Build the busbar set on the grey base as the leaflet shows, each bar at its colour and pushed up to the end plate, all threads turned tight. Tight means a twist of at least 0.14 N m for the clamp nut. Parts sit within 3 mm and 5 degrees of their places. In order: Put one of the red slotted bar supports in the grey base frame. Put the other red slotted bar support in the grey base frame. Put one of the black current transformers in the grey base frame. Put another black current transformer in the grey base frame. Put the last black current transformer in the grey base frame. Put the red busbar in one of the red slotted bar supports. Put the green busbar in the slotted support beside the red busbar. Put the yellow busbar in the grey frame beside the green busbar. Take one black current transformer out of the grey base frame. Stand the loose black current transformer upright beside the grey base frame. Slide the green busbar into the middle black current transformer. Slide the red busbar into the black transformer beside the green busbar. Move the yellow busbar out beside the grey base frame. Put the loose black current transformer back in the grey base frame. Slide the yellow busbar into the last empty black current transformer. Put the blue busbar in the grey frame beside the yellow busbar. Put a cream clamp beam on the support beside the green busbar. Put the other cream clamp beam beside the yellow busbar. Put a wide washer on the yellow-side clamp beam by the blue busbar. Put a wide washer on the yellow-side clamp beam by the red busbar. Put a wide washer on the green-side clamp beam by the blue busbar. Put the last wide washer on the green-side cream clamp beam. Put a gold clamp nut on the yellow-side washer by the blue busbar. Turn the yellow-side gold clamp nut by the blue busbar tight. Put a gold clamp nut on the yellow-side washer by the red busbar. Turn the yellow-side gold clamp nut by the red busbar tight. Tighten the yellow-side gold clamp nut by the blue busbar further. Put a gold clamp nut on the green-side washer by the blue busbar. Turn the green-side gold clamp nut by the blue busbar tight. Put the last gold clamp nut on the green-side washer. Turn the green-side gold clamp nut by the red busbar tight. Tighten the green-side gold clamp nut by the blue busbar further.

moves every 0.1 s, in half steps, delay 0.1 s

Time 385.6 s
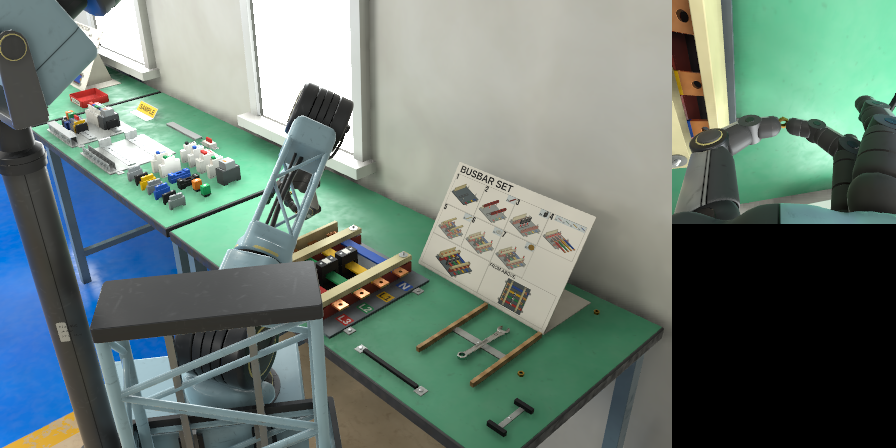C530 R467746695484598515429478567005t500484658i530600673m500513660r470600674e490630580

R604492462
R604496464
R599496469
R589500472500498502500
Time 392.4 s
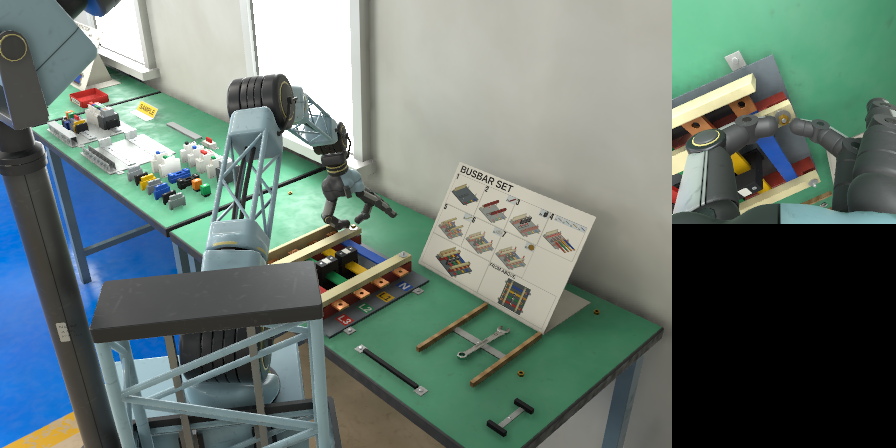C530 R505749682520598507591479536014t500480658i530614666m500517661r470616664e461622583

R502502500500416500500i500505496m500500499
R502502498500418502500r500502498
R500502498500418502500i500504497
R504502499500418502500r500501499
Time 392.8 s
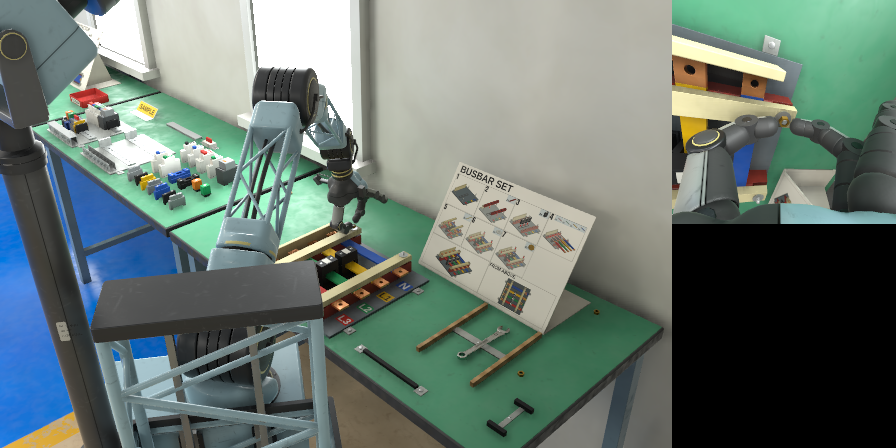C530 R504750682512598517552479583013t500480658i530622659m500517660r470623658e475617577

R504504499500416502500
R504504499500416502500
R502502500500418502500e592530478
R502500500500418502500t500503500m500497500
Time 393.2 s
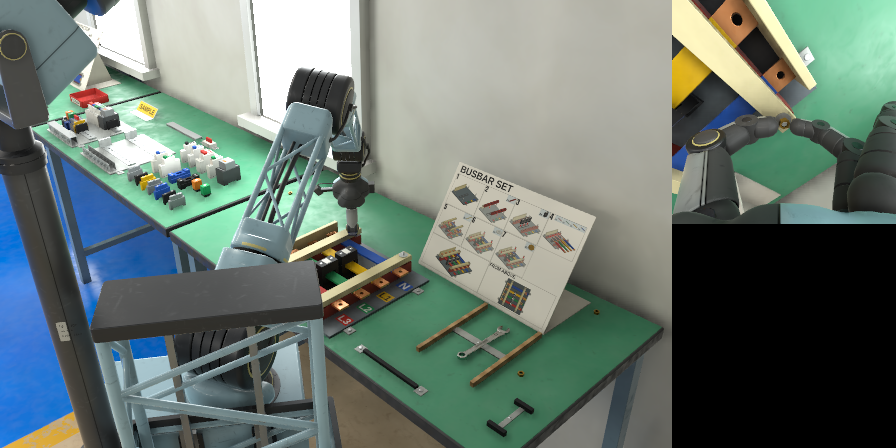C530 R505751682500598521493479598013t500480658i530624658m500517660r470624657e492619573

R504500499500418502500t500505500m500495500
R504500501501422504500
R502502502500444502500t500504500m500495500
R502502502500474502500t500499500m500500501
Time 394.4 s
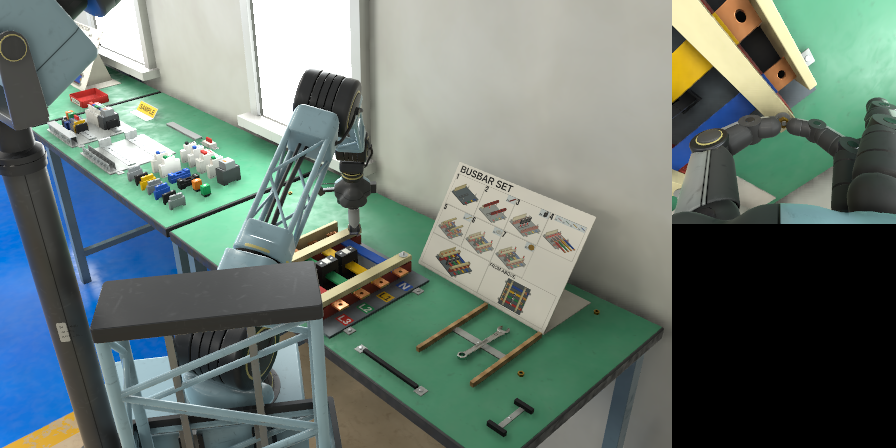C530 R505751682501598521504479598006t500484658i530611668m500513660r470614666e491619573

R498502498498584500500r500492505
R498502498500584498500i500495503r500493504
R498502498500586498500i500498501r500493504
R498502498498588498500e431524529
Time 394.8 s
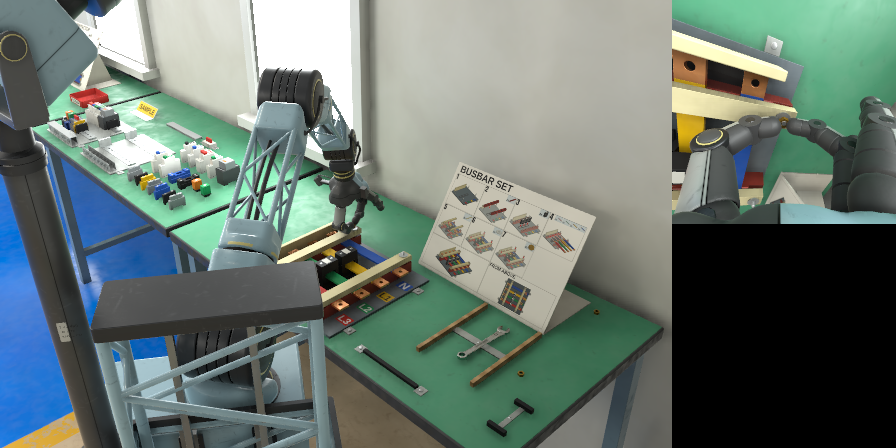C530 R505751682514598516567479571005t500485658i530604672m500514661r470604672e469619580

R498502500498588498500i500498501m500489494r500496502
R500504500500590498500
R500504500500592498500
R500504500498594498500i500498501r500498501
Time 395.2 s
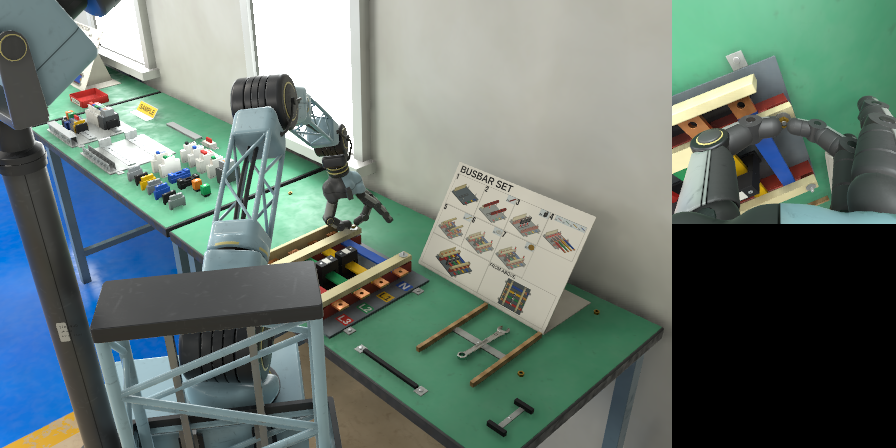C530 R505751683520598505595479523005t500485658i530603673m500514661r470599675e460624584

R500504500498596498500
R500504500500596500500
R500504500500594500500i500498501r500498500
R500504498500564498500
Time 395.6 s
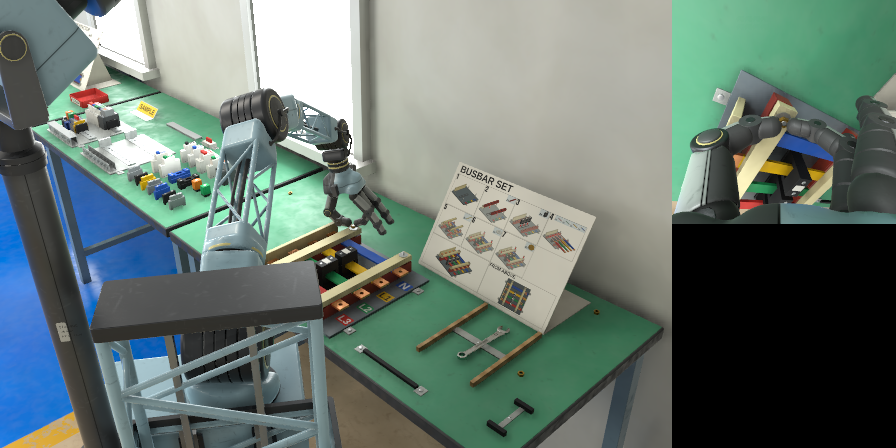C530 R505751683518598491587480456005t500485657i530601674m500514661r470598675e454635591

R500504498500526498500t500505498r500498500
hold
hold
R498502498498502500500t500503498i500499500m500493496
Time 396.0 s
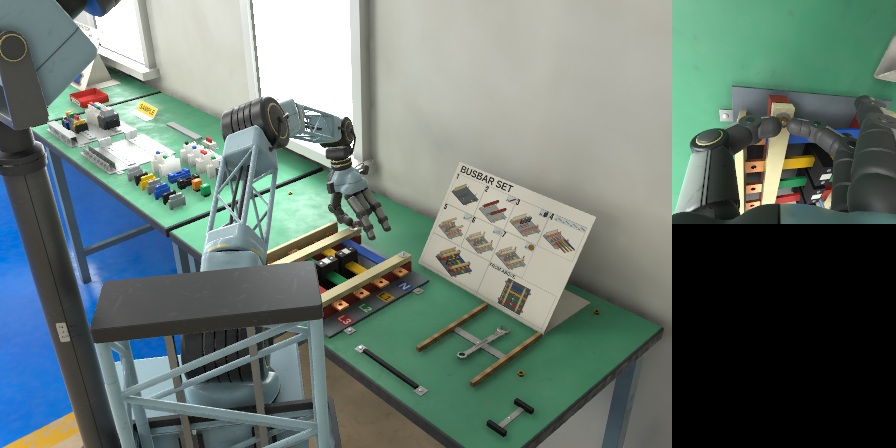C530 R505751683515598486571479433005t500484657i530600675m500513661r470595676e454640593

R498502498498500500500t500501500i500499500m500499500
R496504499500466500500t500499500i500501500m500501500
R496504497500426500500
R496502497500408500500t500498500m500501500
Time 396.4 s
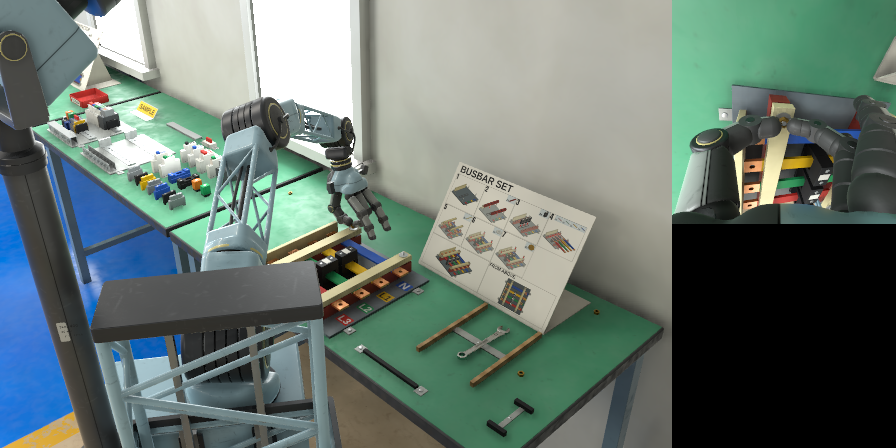C530 R505751683516598487577479439006t500484657i530599675m500514661r470595676e454639592

R498502498500404500500t500498500m500501500e520444471
R498500498500404502500t500497500m500502500
R500500498500408502500t500498500m500502500
R500500498502410500500
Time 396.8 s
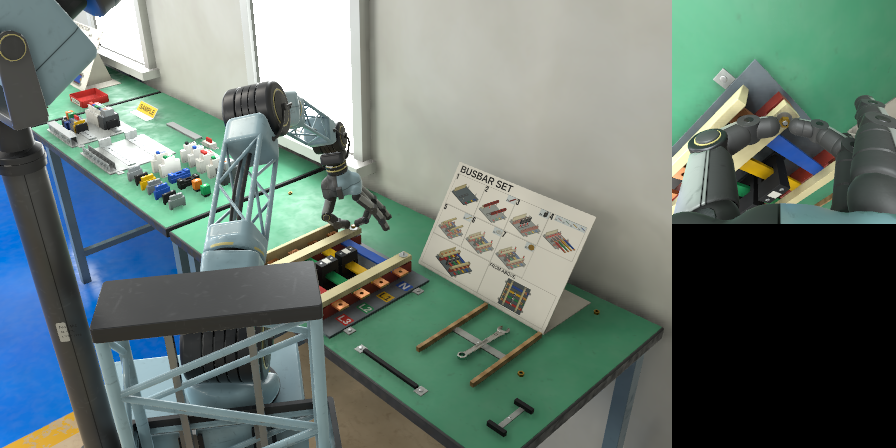C530 R504751682521598502597479511011t500482658i530600675m500517660r470595676e459625585

R500498498502412500500i500504497r500506497
R502498498500414502500i500505497r500507497
R502498500500416502500i500511493r500513494
R502500498500416502500i500514491r500518490
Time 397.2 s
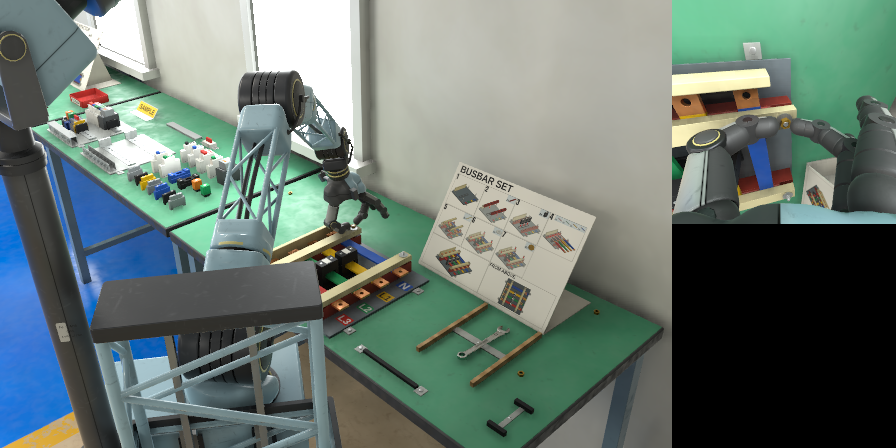C530 R504751682517598513575479563013t500481657i530603673m500518660r470599674e467620580

R502498498500416502500i500513491m500499500r500518488
R504498499500418502500i500511492r500512491
R504500499500418502500
R504500499500418502500i500505495r500505496
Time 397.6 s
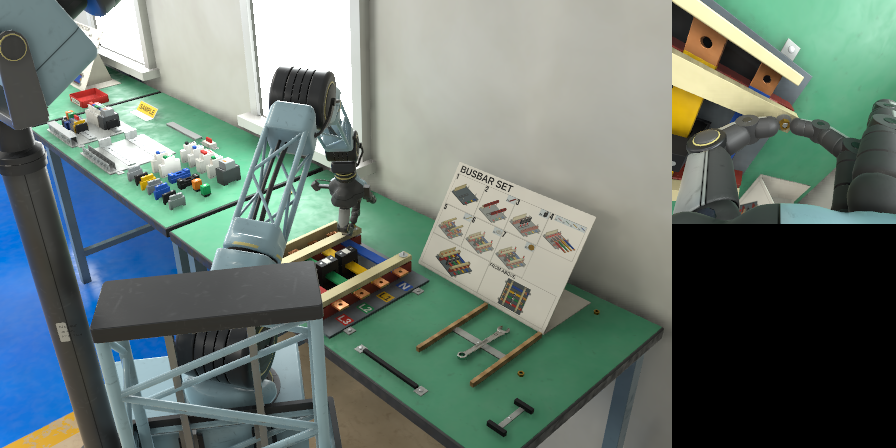C530 R504751682506598520524479595013t500481657i530618663m500517660r470617663e483618575

R504500499500418502500i500504496
R504500499500416502500t500503501i500504497m500497500r500506494
R502500502500416502500t500504501m500495500
R504500501500422502500t500505500m500495499
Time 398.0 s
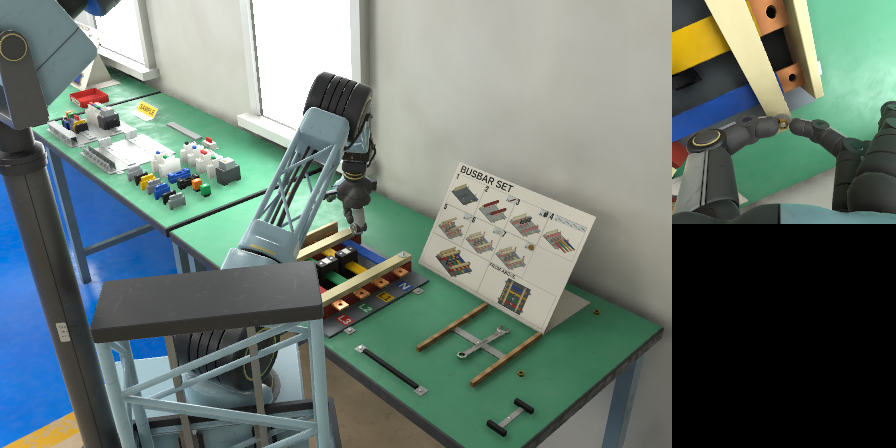C530 R504751682492598519456479587010t500482658i530624657m500516660r470621660e504624570

R502500502500444502500t500500499m500495499e548538496
R500502502500474502500t500501499m500499499
R498502500498520500500t500503498i500497502m500495498r500504497
R498502498498562500500t500506497i500493506m500493496r500499500
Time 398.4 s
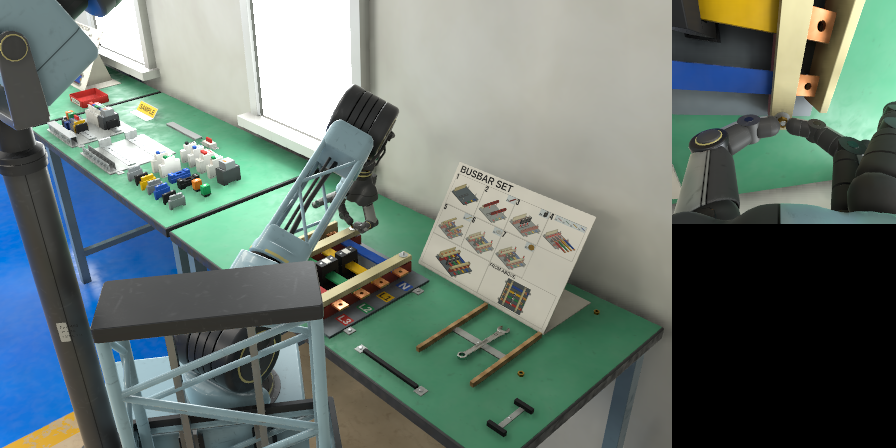C530 R505751682485598515430479568007t500482658i530625657m500513660r470619662e510629570

R496500499500582500500t500506497i500493506m500490495r500495504
R498500498500586500500i500492506r500492506
R498502498500586500500t500506497i500492506r500492506
R496502499500584500500i500492506m500490494r500492505
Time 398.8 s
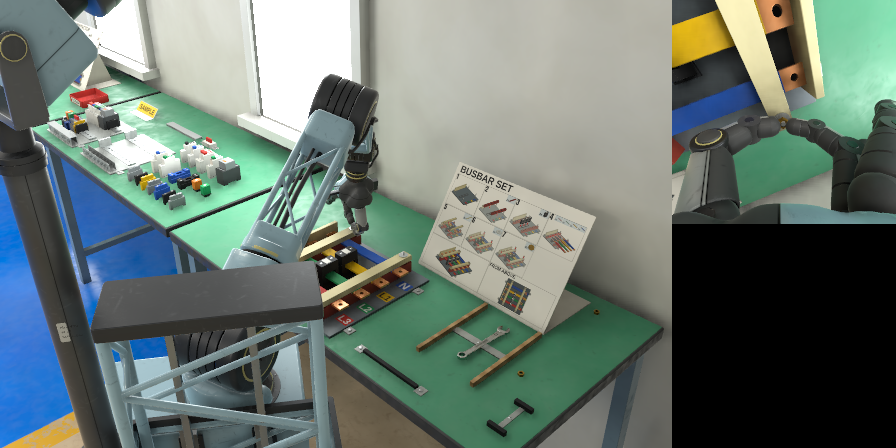C530 R505751682496598521481479596006t500483658i530615664m500513660r470614666e495620572

R496502499498584498500t500506497i500492505r500492505
R496502499498586498500i500492505r500492505
R496502499500586498500i500492505r500492505
R498502498500584498500i500492505r500493504
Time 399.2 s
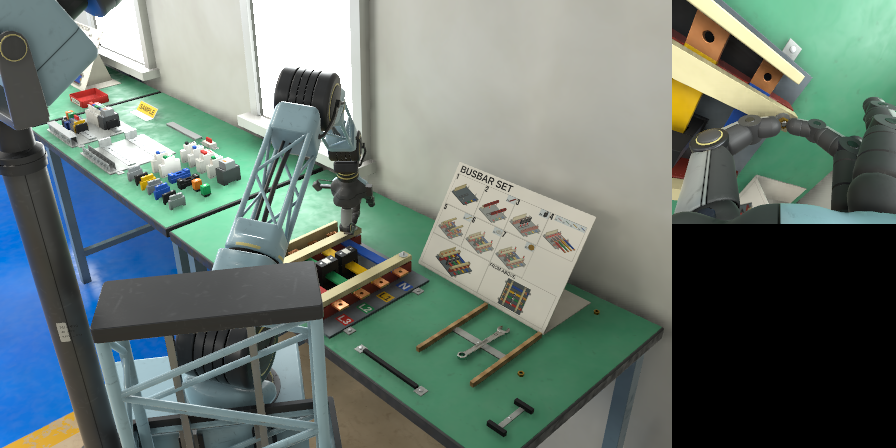C530 R505751682509598519541479589006t500484658i530606671m500513660r470605672e477618577

R498502498500586498500e429516529
R498502498498588498500
R498502500500590500500
R498504500500592500500
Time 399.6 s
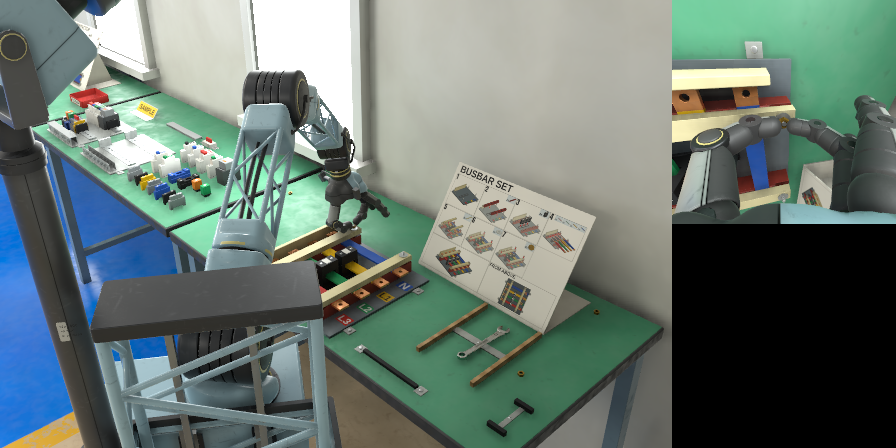C530 R505751683517598511582479553006t500485658i530599675m500514661r470599675e466621581

R498504500500592498500
R498504500498594498500
R498504500498596498500
R500504500500596498500
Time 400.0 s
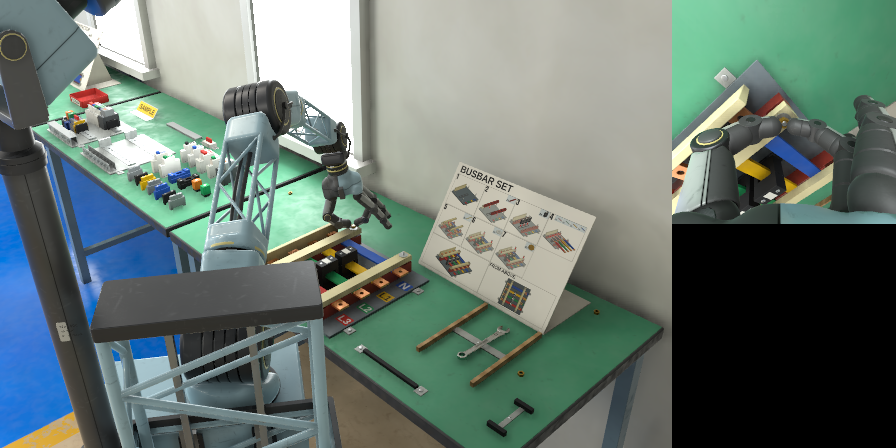C530 R505751683520598498597479489005t500485658i530599675m500514661r470599675e456630588

R500504500500594498500
R498502498500564500500
R498502498500526500500
hold
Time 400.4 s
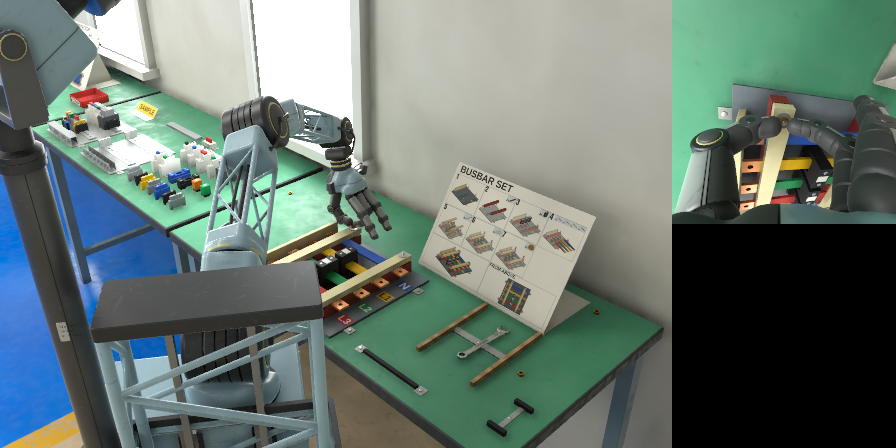C530 R505751683515598486573479435005t500485658i530599675m500514661r470599675e454640593

Rt500504498m500488493r500498500
Rm500490494r500499500
R496502499500502500500t500502499m500496498
R496502499498504500500t500499500m500501500r500502500
R496504499498474500500
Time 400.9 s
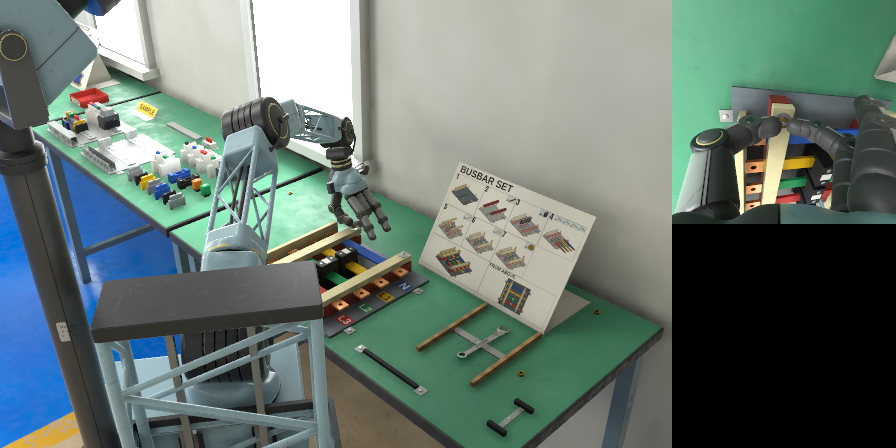C530 R505751683515598486571479432006t500485658i530599675m500514661r470598675e454640593

R498502498500432500500t500498500m500501500
R498500496502410500500m500501501
R498502496500404500500t500496500m500503500
R498500498500404500500t500497500
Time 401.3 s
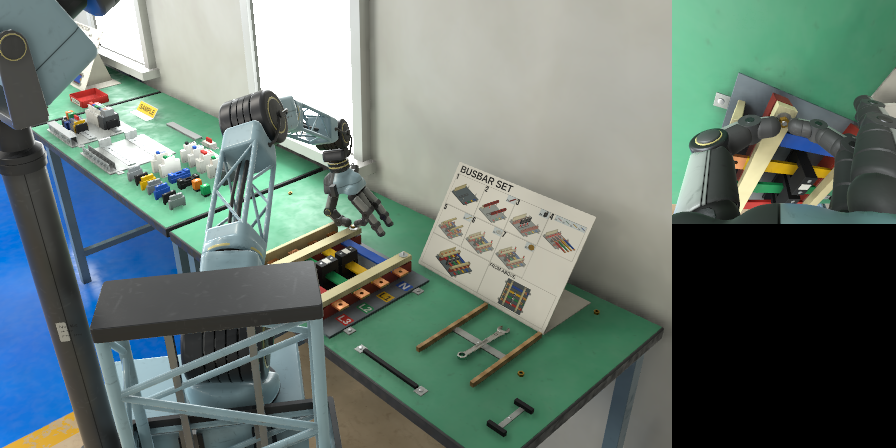C530 R505751682519598492591479465008t500483658i530599675m500515660r470600675e454634590

R500500498500408500500t500498500m500502500e538450469
R499498496500410502500
R500498498500412502500i500507496r500507496
R500498498502412502500i500514491r500512493
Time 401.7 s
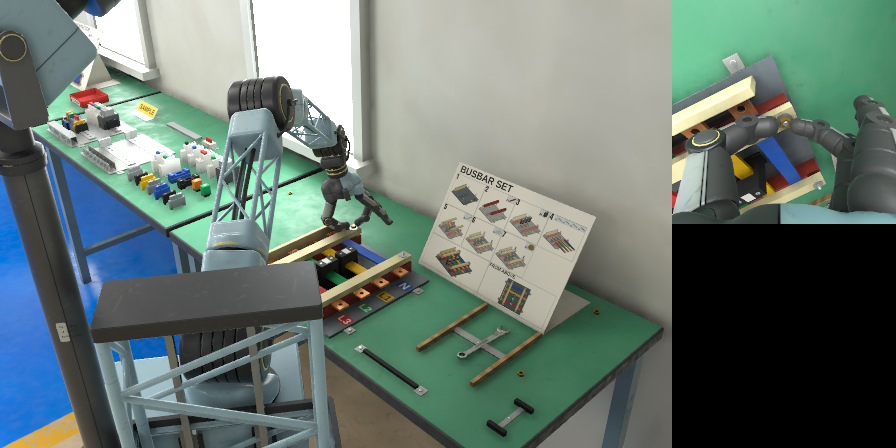C530 R504751682520598506592479532013t500481657i530599675m500518661r470600675e461624584

R502500498502414502500i500515491m500499500r500512492
R504498498500416502500i500514490r500510493
R502500500500418500500i500512491r500506495
R502500500500418502500i500509493r500515488
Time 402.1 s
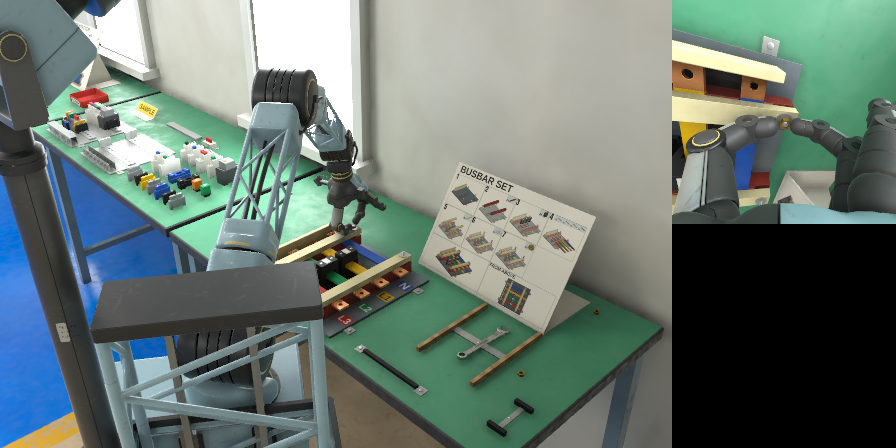C530 R504751682511598518547479586013t500481657i530616664m500517660r470611668e478618577

R502498500500418502500i500506495
R506498499500418502500
R502500500500418502500i500502498r500504496
R504500499500418502500t500502501m500497500
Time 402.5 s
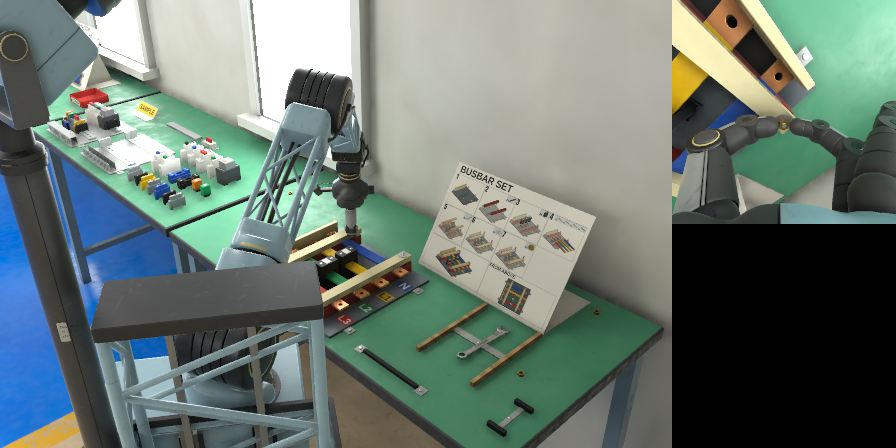C530 R504751682499598521489479597013t500481657i530624658m500517660r470624658e495620572

R504502499500416502500t500505501m500494500r500501499
R504500501500418502500t500505500
R502500502500438502500t500500499m500494500
R500500502500468502500t500501499m500498499
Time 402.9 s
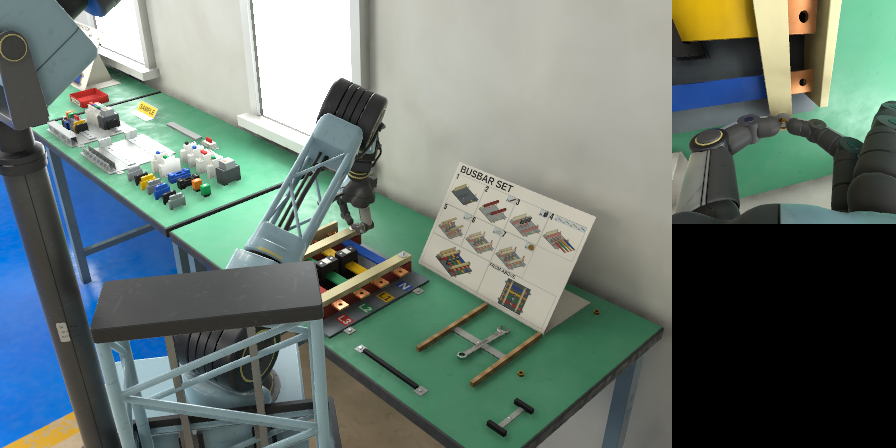C530 R505751682487598516435479574006t500483659i530622659m500513661r470625657e508628570

R498502500500512500500t500503497i500500499m500495496r500496503e502500500
R498502498498554500500t500506497i500496503m500492494r500493506
R496502499498578500500t500506497i500493506m500491494r500493506
R496502499500586500500i500493505m500490494r500492506
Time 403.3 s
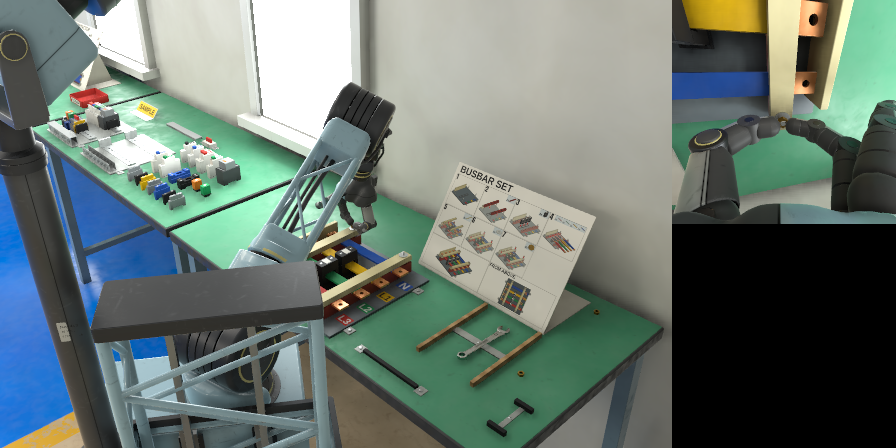C530 R505751682488598517443479580006t500483658i530618663m500512660r470621660e507627570

R496502499500586500500i500495504r500492506
R496502499500586500500i500496503r500492506
R496502499500584498500i500494504r500492505
R496502499500584498500i500497502r500492505
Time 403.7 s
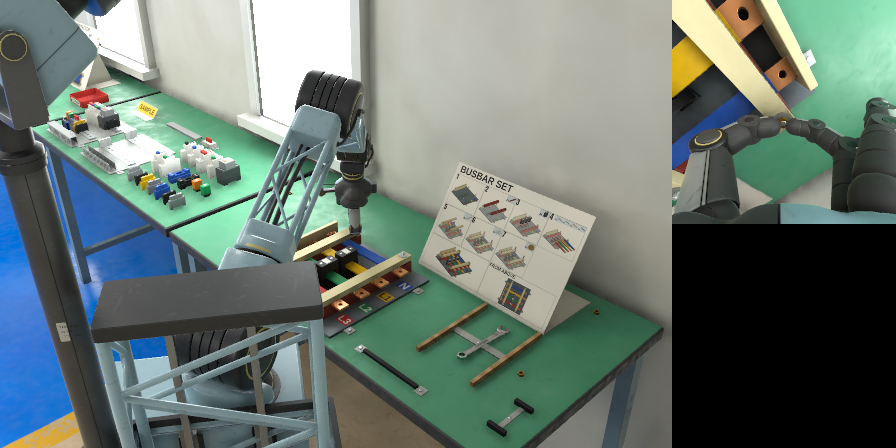C530 R505751682502598521509479597006t500483658i530610669m500513660r470611668e487618574

R496502499500586500500r500492505
R496502499498586500500i500499501r500492505
R496502499498586498500
R496504501500588498500i500499500
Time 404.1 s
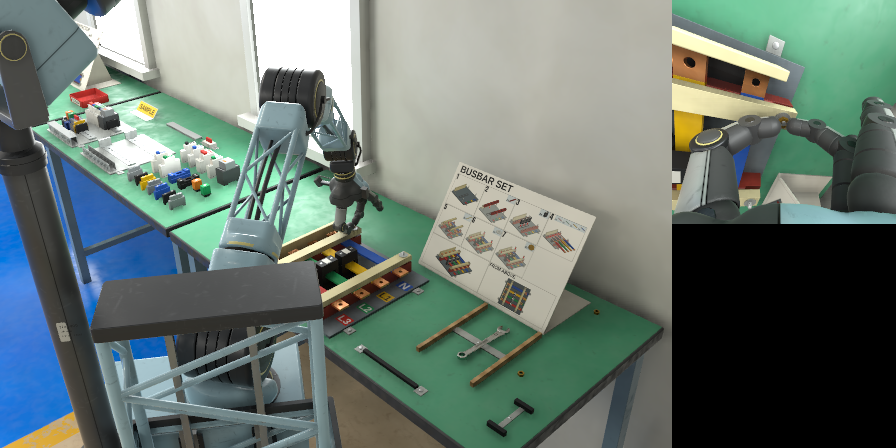C530 R505751682512598517558480578006t500484658i530608670m500513660r470602673e474618578

R496504501500588498500
R496504501500590498500
R496504501498592498500e453542528
R498504500498594498500
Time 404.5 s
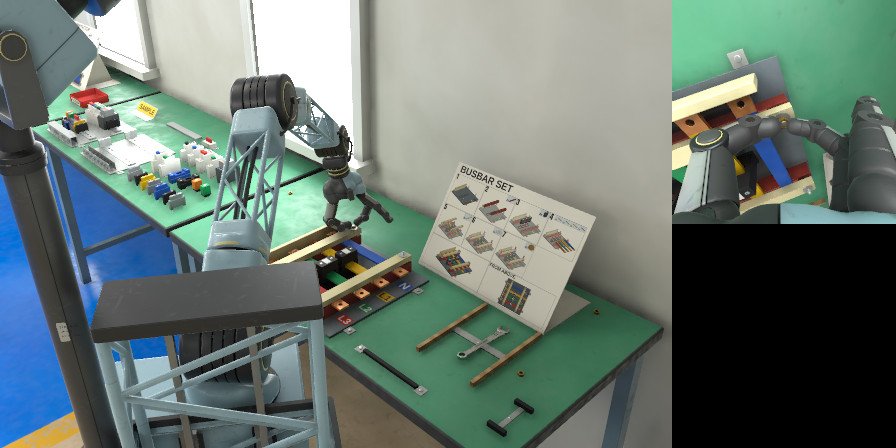C530 R505751682520598506594479527006t500484657i530601674m500513660r470599675e460624584

R498504500500596500500i500507496m500488494
R498504500500596498500
R498504500500596498500
R498504500500572500500
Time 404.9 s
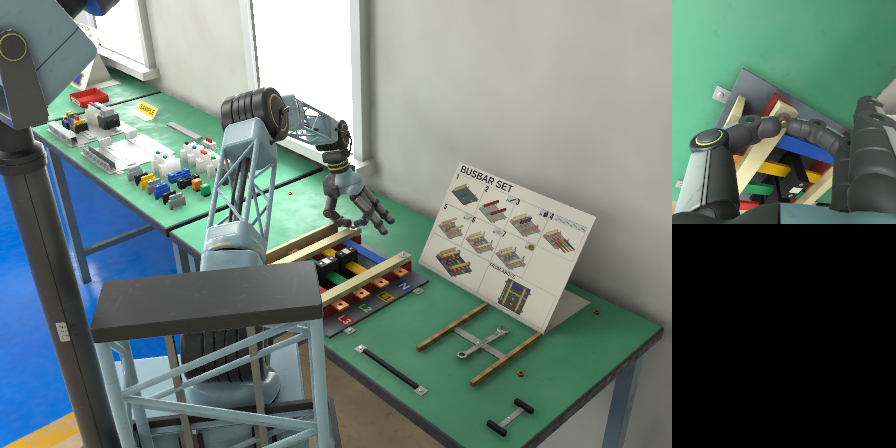C530 R505751682519598491589479460006t500484657i530604673m500513661r470599675e454635591

R498504500500534500500
hold
hold
R496504501500504500500t500503499m500492496
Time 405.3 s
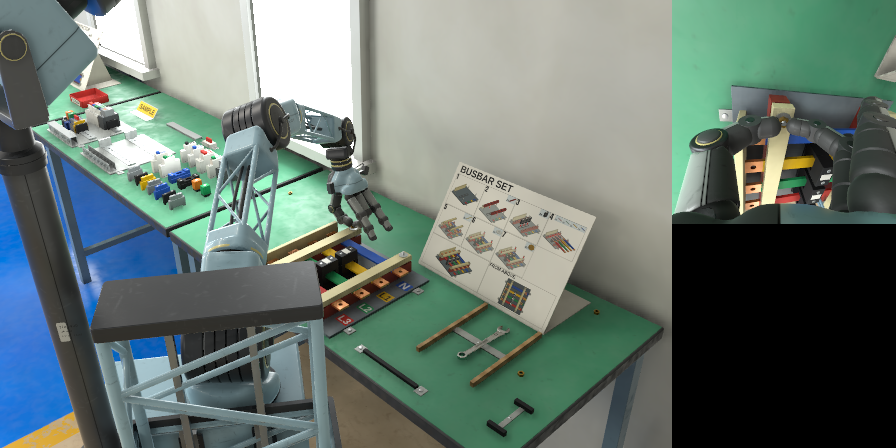C530 R505751682515598486571479433006t500484657i530607671m500513661r470599675e454640593

R496504501500500500500t500501500i500501500m500497499
R496504501500466500500t500499500m500501500
R496504499500426500500
R496502499500408500500t500498500i500500501m500501500
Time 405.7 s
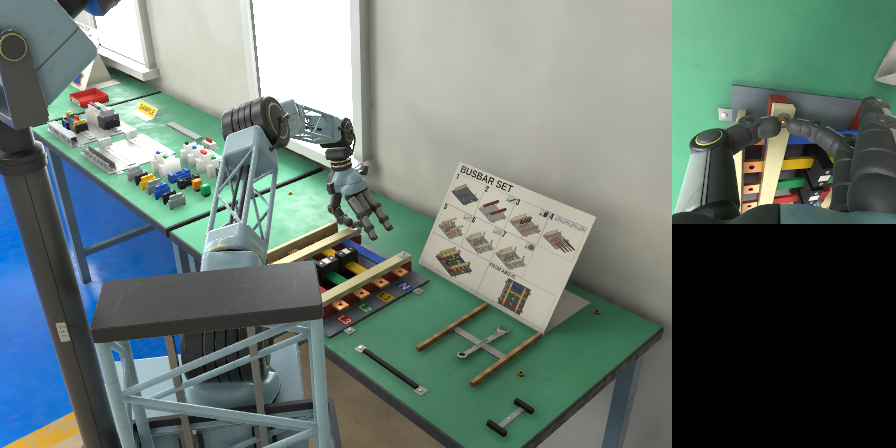C530 R505751682516598487577479439006t500484657i530606671m500514660r470599675e454639592

R496502497500404500500i500498501m500501500
R498500498500404500500t500497500i500499501m500502500
R498500498500408500500t500498500
R500502498500410500500i500503498m500502500
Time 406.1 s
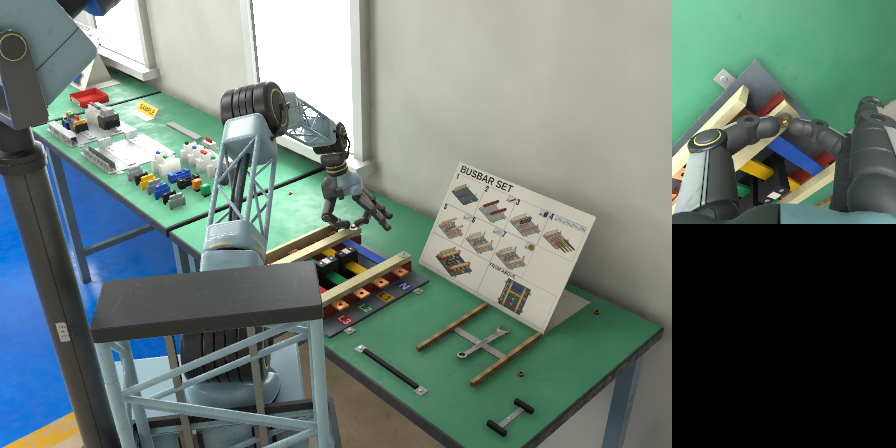C530 R505751682521598500598479503010t500482657i530603673m500516660r470599675e456628587

R500500498500412502500m500501501
R502498498502414502500e571466469
R502498498502416502500
R502498498500416502500m500499500
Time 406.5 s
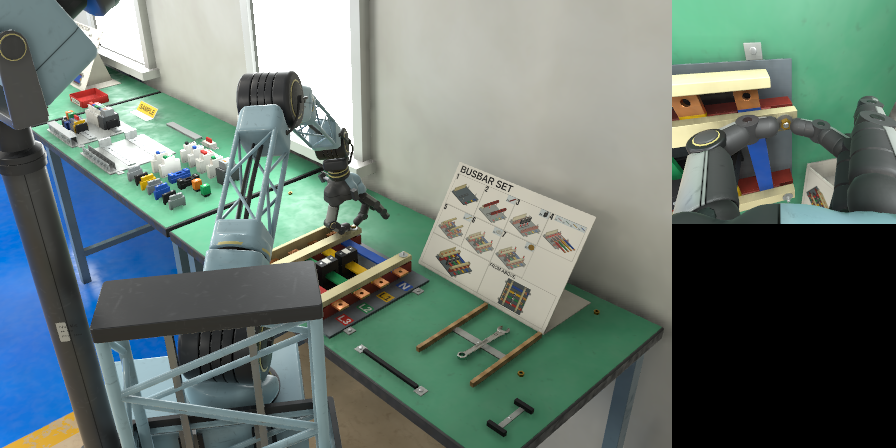C530 R504752682516598514570479569013t500481657i530603673m500518661r470599675e471619579

R502500500500416502500i500508495m500500499r500506497
R504500499500418502500i500514490m500500499r500514491
R504498499500418502500i500511492m500500499r500518488
R502498500500418502500t500500501i500514489r500516488
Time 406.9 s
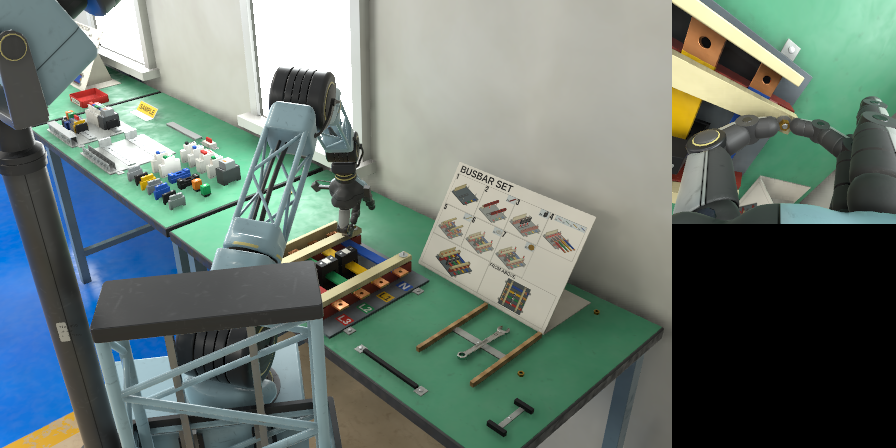C530 R504752682506598520523479595013t500481657i530608670m500518660r470605672e483618575

R504500499500418502500r500512491
R504500499500416502500t500503500i500512490m500497500r500508493
R504500501500416502500t500505500m500495500
R504500501500420502500
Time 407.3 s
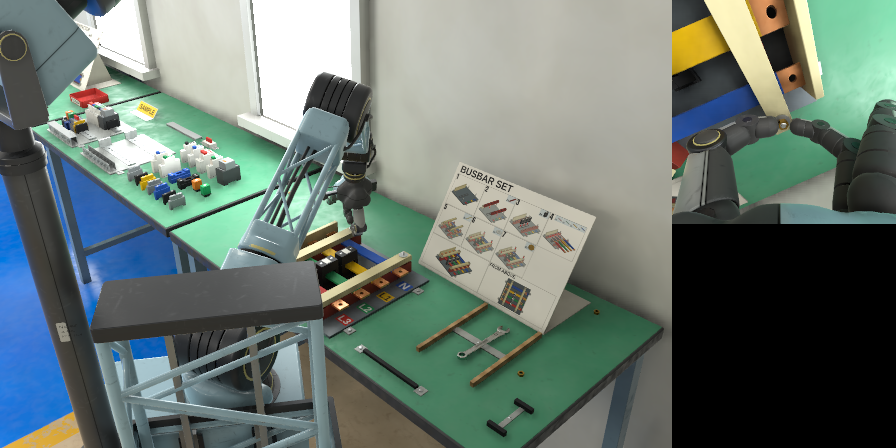C530 R504751682493598519463479591012t500481658i530620662m500517660r470622659e500623571

R502500502500444502500t500499500m500495500
R498502502500476502500t500500499m500499500
R498502500500522500500t500502498i500501499m500496498r500498502e494494501
R498502498498562500500t500505497i500497502m500494496r500493506
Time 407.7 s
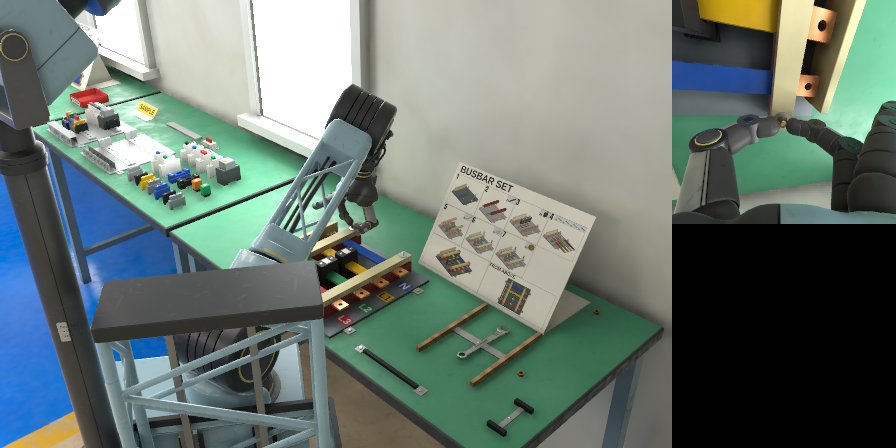C530 R505751682485598515430479568007t500482658i530623659m500512660r470624657e509629570

R496502499498580500500t500507497i500493506m500491495r500493506
R496502499500584500500i500492507r500492506
R496500499500586500500i500494505r500492506
R498502498500586498500i500495504r500492506
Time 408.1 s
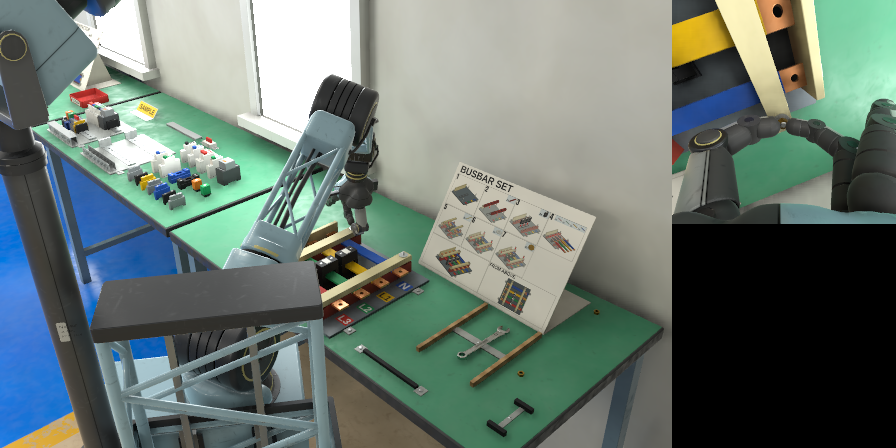C530 R505751682496598521481479596006t500483658i530614666m500513660r470616664e495620572

R498502498500586498500i500496503m500490494r500492505
R498502498500586498500i500497502m500490495r500492505
R498502498498586498500i500498501r500492505
R498502498498584498500r500492505
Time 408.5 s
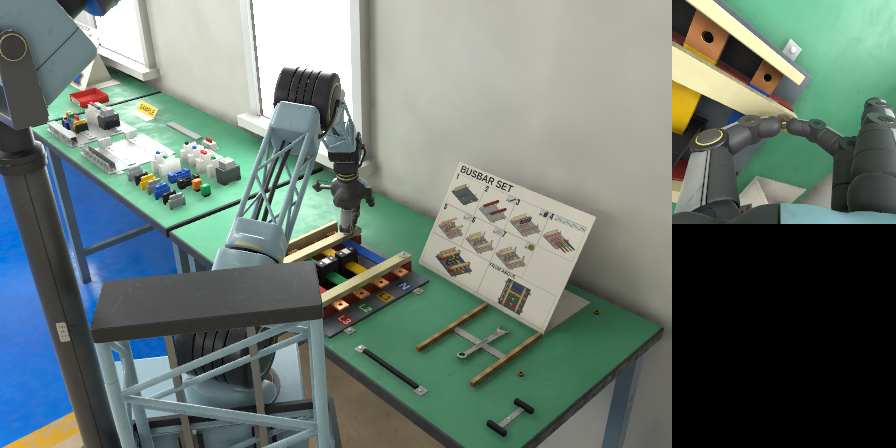C530 R505751682507598520534479592006t500484658i530609669m500513660r470607670e481618576

R498502498500586500500i500498501r500493504
R498504498500588500500i500496502
R498504498498590498500i500495503e437532530
R498504498498592498500i500495503m500489494r500498501
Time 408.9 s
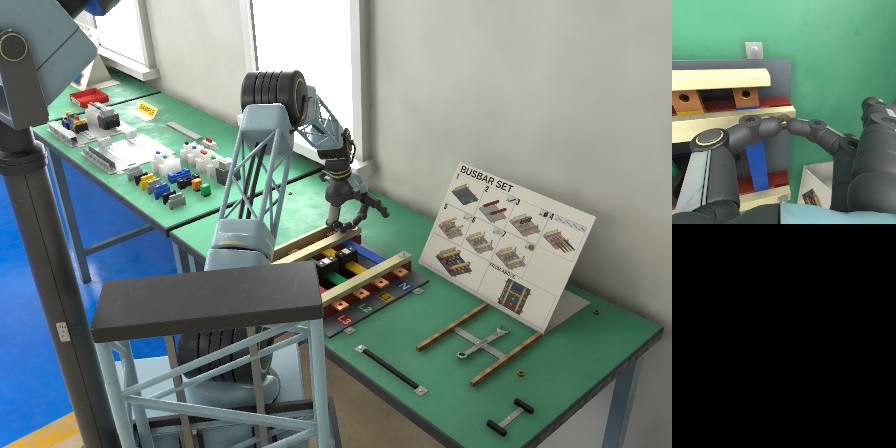C530 R505751683517598512582480554006t500485658i530606671m500514661r470599675e465621582

R498504500500592498500i500495502
R498504498500594498500
R498504500498596498500
R498504500498596500500i500495502
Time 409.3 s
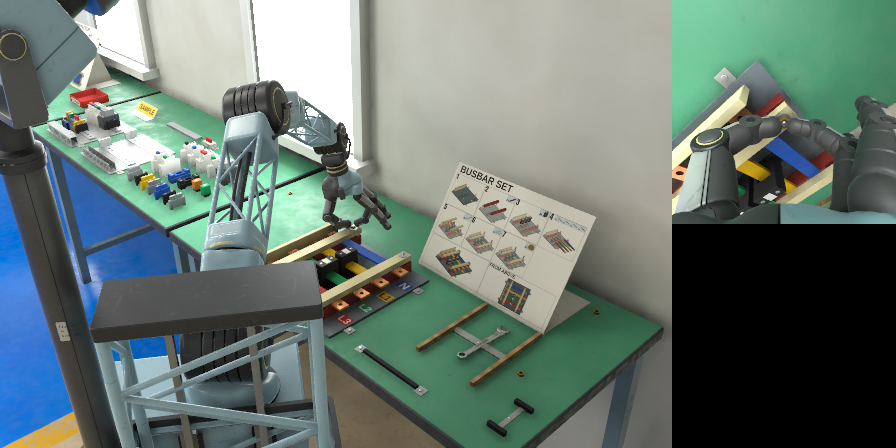C530 R505751683520598496596479481005t500485658i530599674m500514661r470597676e454633590

R500504500500594500500
R498504498500566498500
hold
R496504499
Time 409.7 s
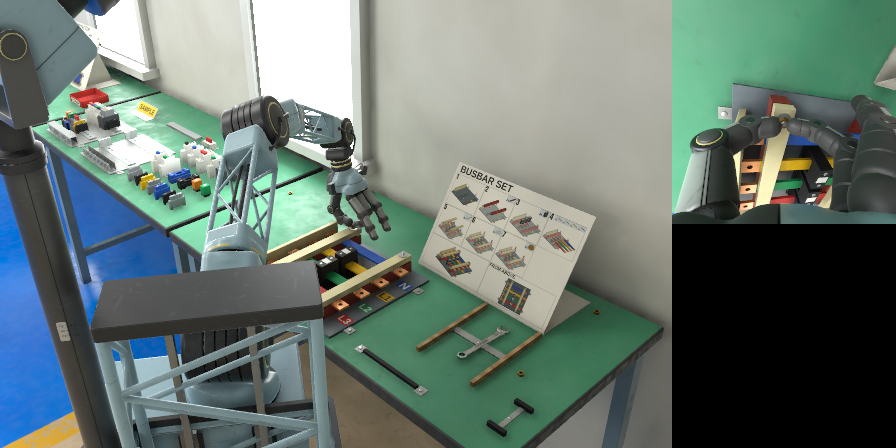C530 R505751683515598486573479435005t500485657i530595676m500514661r470597676e454640593

hold
Rt500503498m500491494
R496504499500504500500t500501499m500496498
Rt500499500m500500501
R496502499500474500500m500501500
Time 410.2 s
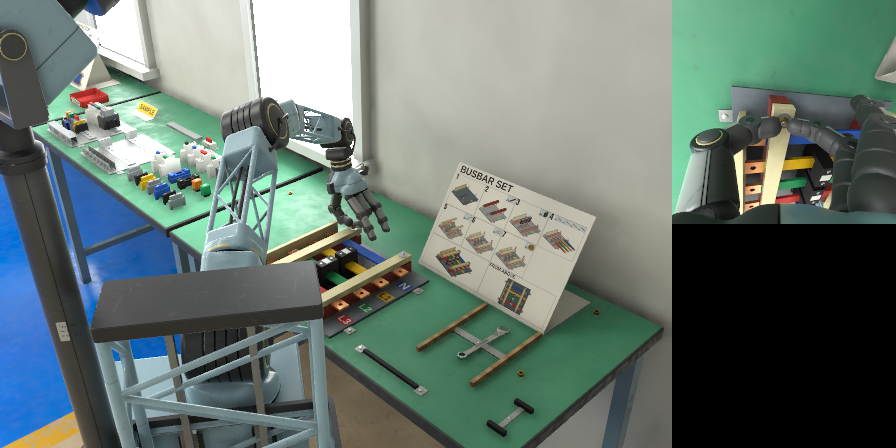C530 R505751683515598486571479433006t500485657i530595676m500514660r470597676e454640593

R496502499500434500500t500499500
R496502499500410500500t500498500m500502500
R496504497500404500500t500496500m500503500
R498502496500406500500
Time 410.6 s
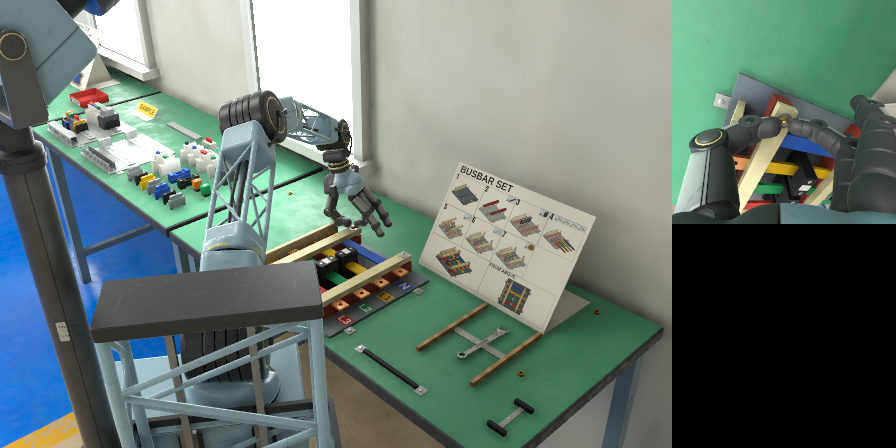C530 R505752682520598494594479474009t500483657i530595676m500516660r470597676e454631589

R499500496500408500500t500498500e536450469
R500500498500410500500
R500498498500412500500t500500501
R500498498500412502500
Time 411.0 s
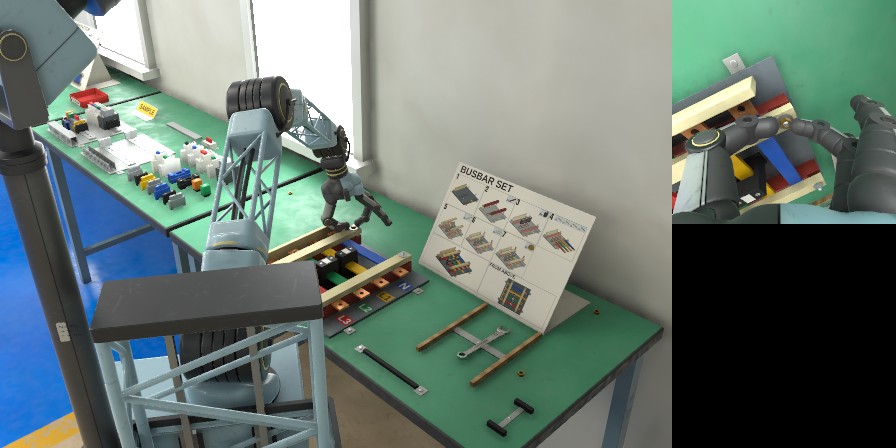C530 R504752682520598508589479540013t500481657i530595676m500518660r470597676e463622583

R502500498500414502500i500504498r500503498
R504500498502416502500
R502500500502418502500i500508496r500507496
R504500498500418502500r500506497
